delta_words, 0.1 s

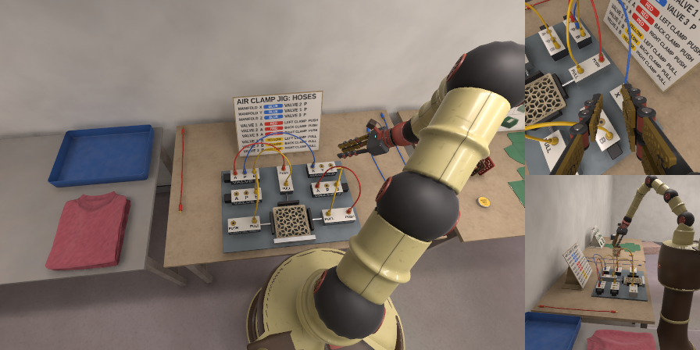R 324 827 598, -58 77 26, 41 0 91, 28. Base. Camera 1109, 0 86 51, 100 0 0

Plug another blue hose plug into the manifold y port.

R right 60 down 4 near 28 tipnear 5 cw 12 tipright 8 B500500500
